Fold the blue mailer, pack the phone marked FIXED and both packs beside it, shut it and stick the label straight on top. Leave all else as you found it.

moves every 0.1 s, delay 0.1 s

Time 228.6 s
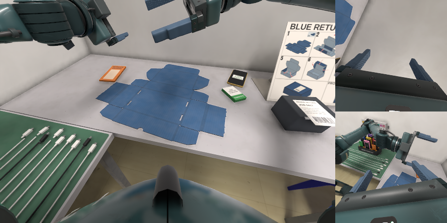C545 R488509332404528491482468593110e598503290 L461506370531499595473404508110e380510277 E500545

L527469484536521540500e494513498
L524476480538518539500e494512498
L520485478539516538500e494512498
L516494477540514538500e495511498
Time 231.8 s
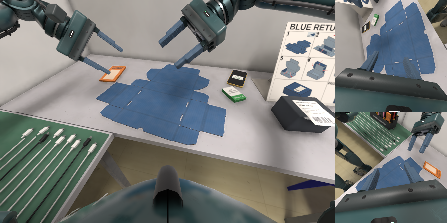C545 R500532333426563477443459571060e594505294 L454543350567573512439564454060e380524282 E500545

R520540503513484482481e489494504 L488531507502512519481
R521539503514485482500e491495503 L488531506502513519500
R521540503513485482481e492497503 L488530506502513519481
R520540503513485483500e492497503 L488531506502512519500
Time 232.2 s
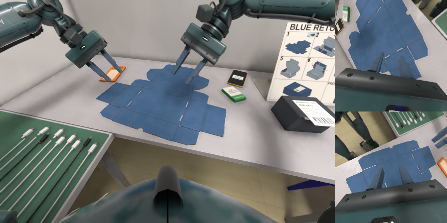C545 R509550335451584477418466546032e590503295 L449557353546589503416544470032e386523289 E500545

R520540502513484483481e492496502 L488531506502513519481
R521539502513485482500 L489531506502513518500
R520539502513485482481 L489530506502512518481
R518536503512486484500 L489528506502511517500
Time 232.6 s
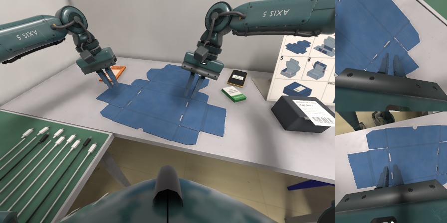C545 R517566335477596485405481523009e587502296 L445568355523597500403522487009e391523293 E500545

R517532503511488486500 L490525505501510516500
R513524501508491490500 L493519504501508512500
R508515501505494493500 L496512503501505507500
R503507500503497496500 L498506501501503503500
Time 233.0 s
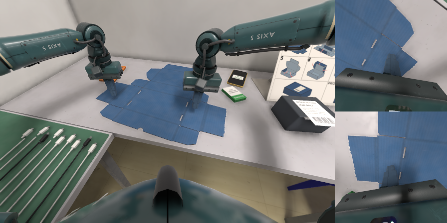C545 R524579336498600498400498504000e584501298 L441579357501600500400501501000e396524297 E500545

R500502500501499499500
hold
hold
R500510500e498501502 L499510501
R501520499e497505504 L498519501
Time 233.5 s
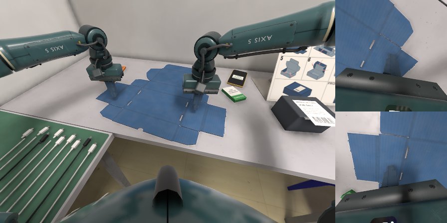C545 R524580336499600499400499503000e583502298 L441580357500600500400500502000e396524297 E500545

R501518499 L499517501
R500510500 L500510500
R500506500 L500506500
R500506500 L500506500
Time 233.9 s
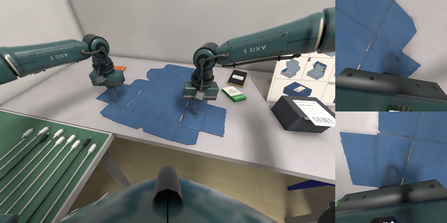C545 R524586336499600499400499503000e583503299 L440586358500600500400500502000e396527298 E500545

R500507500 L500505500
hold
hold
R502507500 L501505495
R505507501 L503505489
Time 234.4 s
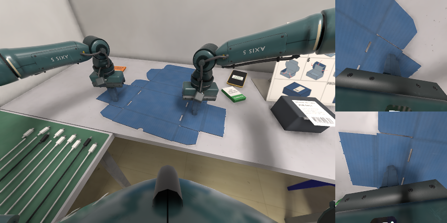C545 R524586337499600499400499503000e583504300 L440586358500600501400500502000e396527298 E500545

R509507503 L505505482
R514507506 L506505477
R518507510 L509505473e490498492
R520507513 L511505470e492496493
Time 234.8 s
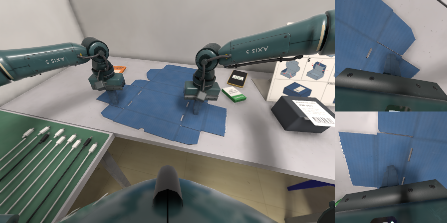C545 R526586337497600499400497503000e585504299 L442586352500600502400500502000e393527295 E500545

R520507515 L513505468
R520508516 L514505469
R517508515 L514505473
R515508513 L513505476
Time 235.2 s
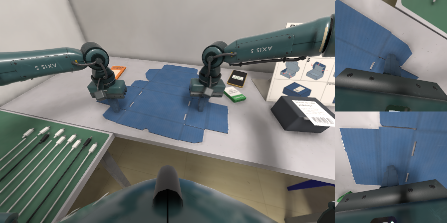C545 R532586343497600498400497503000e588507299 L448586339500600502400500502000e389525292 E500545

R513508510 L510505481
R511508507 L508505485
L505505490
hold
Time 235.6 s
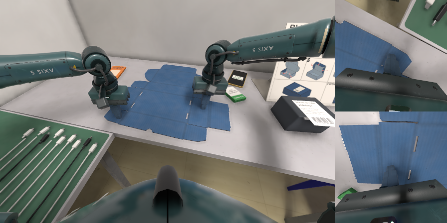C545 R534586345497600499400497503000e589507299 L451586332500600502400500502000e388525292 E500545

L501505497498500500500
hold
L501505498
hold
R506506503 L501503499
R504496503 L500494502499497500500
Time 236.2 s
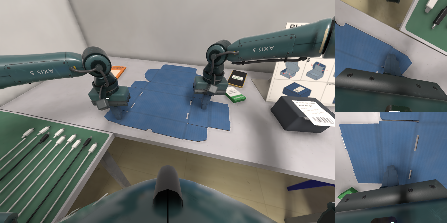C545 R535586345497600499400497503000e589507299 L451586332500600501400500502000e388525292 E500545

R502487504500500498514 L499486509499493500500
R492485503500498499500 L497486524501484499500
R484492504500496500526 L494493535502475498500
R482498506500495500500e484498506 L493499541502471498500
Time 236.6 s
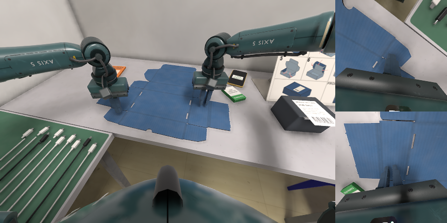C545 R533582346499600499400499501014e587506298 L450582339501600502401501484000e390524292 E500545

R482499505500495500520 L493500542502470498500e514499511
R482498505500496500500 L493499542502470498500e516498512
R482498505500496500517 L493498543502471498500e519498513
R482499506500496500500 L493500543502471499500
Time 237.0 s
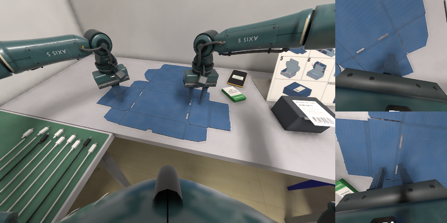C545 R525581349499600498400499494043e580505301 L447581357503600505418505442000e396523297 E500545

R481499506500495500517 L493499543503470499500
R481499505500495500500 L493499542503470498500
R482499505501496501516 L493499542503471498500
R483499505501496501500 L493499541502472498500
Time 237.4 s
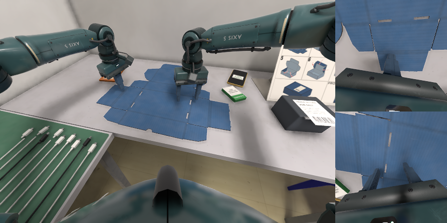C545 R517580351499600498401499487068e573506304 L443580376503600509452509413000e406524303 E500545

R483499505500496500517 L494500539502473499500
R482499505500496500500 L496505528502481499500
R483498505500496500500 L498511515502490500500
R488499503500497500500 L499511507
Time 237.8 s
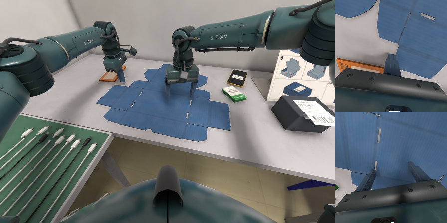C545 R509579353499600499402499481090e566508306 L441582389502599511484511402000e423527310 E500545

R495500501 L500508504501498500500
hold
L500501500500500500500
L500500500
hold
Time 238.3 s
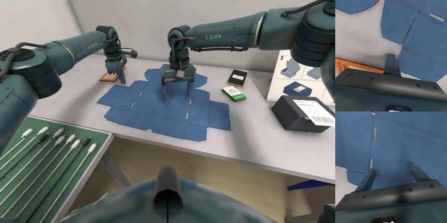C545 R507579354499600499402499479090e563509307 L441584391501599512487512402000e426529310 E500545

hold
hold
L499504498
L498506496
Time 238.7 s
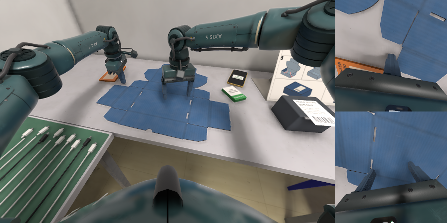C545 R507579354499600499402499479090e563509307 L441584391501599512487512402000e426529310 E500545

L497505494
L497502491
L496500487
L495500485
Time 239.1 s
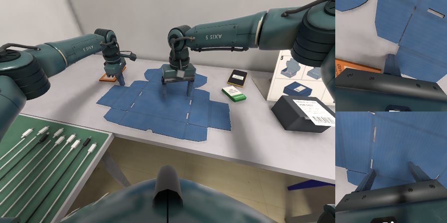C545 R507579354499600499402499479090e563509307 L439586387501599512487512402000e417529308 E500545

L495500483
L495500480
L495500478
L496500478
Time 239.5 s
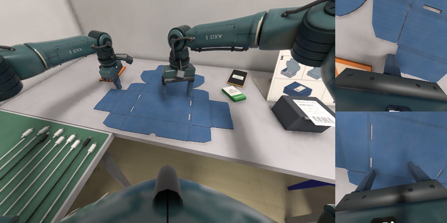C545 R507579354499600499402499479090e563509307 L437586378501599513487513402000e405527303 E500545

L497501479
L497501481
L498501485
L499500489
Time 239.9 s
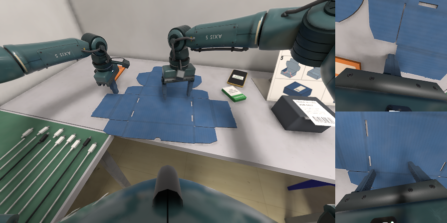C545 R507579354499600499402499479090e563509307 L436586370501599513487513402000e398526299 E500545

hold
L499500499
hold
hold
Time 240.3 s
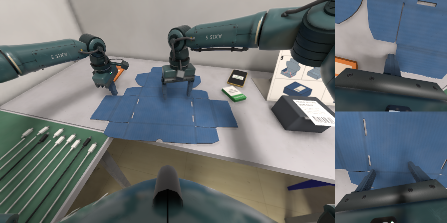C545 R507579354499600499402499479090e563509307 L436586369501599512487512402000e397526298 E500545

hold
L502489499
L506479495
L514482481e494488494
L520492466e488488489
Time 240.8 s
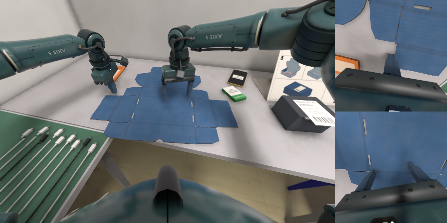C545 R507579354499600499402499479090e563509307 L437582368501599512487512402000e397524298 E500545

L523497457
L525499454
L526499454
L526499454
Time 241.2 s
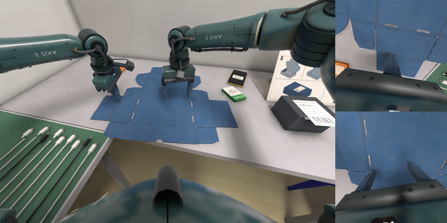C545 R507579354499600499402499479090e563509307 L449579348501599513487513402000e391520292 E500545

L525499454
L526499454
L527499455
L529500457499500500500e511491507
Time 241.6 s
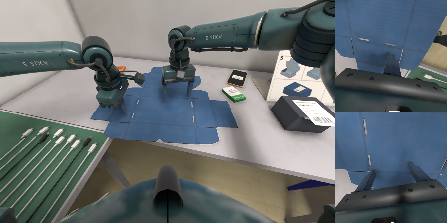C545 R507579354499600499402499479090e563509307 L460579328502599513487513402000e391518292 E500545

L532501461498499500500e521490513
L535501466497498500500e527491517
L540502471496497500500
L543503475495496500500
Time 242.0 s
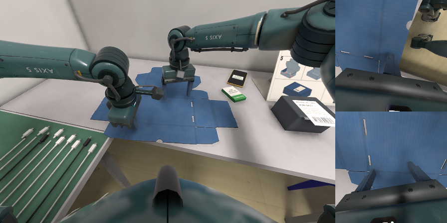C545 R507579354499600499402499479090e563509307 L473579313501599511488511401000e399515297 E500545

L546504477494496501500
L546505481494496500500
L536510488496497500500
L523515495497498500500
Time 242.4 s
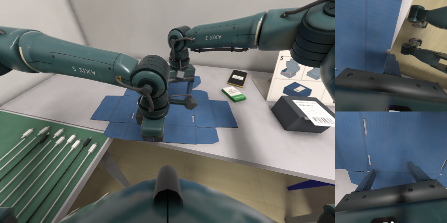C545 R507579354499600499402499479090e563509307 L495581303500600502495502400000e422515307 E500545

L511514500
L504510503
L501504506
L500501509
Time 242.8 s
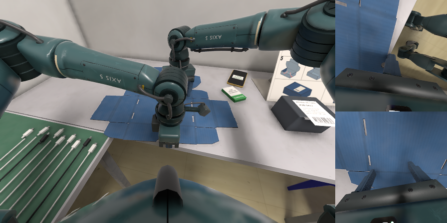C545 R507579354499600499402499479090e563509307 L499586302500600500496500400000e426517309 E500545

L500500511
L500500511
L500500507
hold
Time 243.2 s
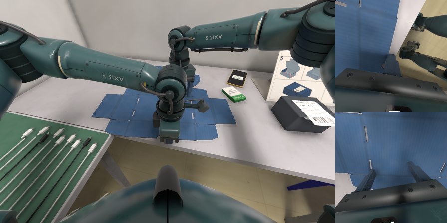C545 R507579354499600499402499479090e563509307 L499587307500600500496500400000e426518309 E500545

hold
hold
R499500501500502500500 L492493496e491491496
R499500502500504500500 L481486493500499500500
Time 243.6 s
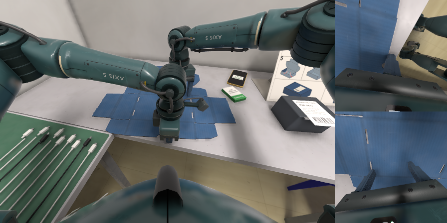C545 R507579354499600499402499479090e563509307 L499586307500600500496500400000e426518309 E500545

L470485496500498500500
L464488499500498500500
L465490501500498500500
L469492501
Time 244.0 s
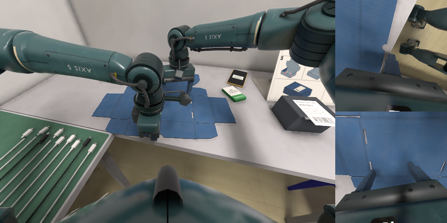C545 R507579354499600499402499483090e563509307 L485580305500600500498500400000e413514304 E500545

L478494500500499500500
L487497500
L494499500
hold
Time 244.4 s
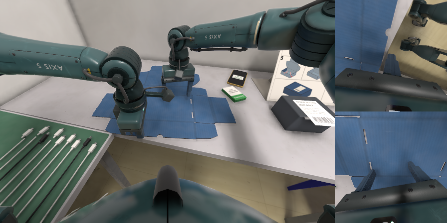C545 R507579354499600499402499483090e563509307 L477578306501600500500500400000e402514299 E500545

hold
R499511500 L500514503
R499521501 L500527505
R500522500 L501524504
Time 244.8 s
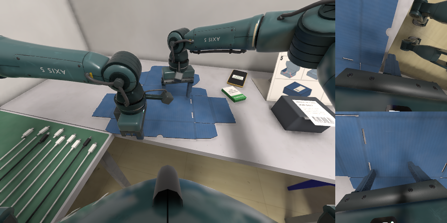C545 R507582355499600499402499482090e563510307 L477582306500600500500500400000e403515300 E500545

R501517498e498504502 L501512501
R501516497 L500504500
R501521495
R501522495498500500500
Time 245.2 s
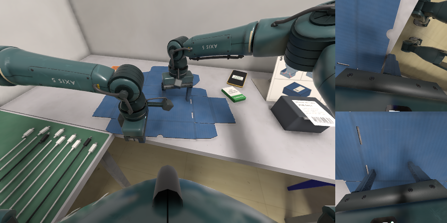C545 R507586355499600501402499483090e562512308 L477587307501600501500501400000e403519301 E500545

hold
hold
L500501504
L500501507
L500501509
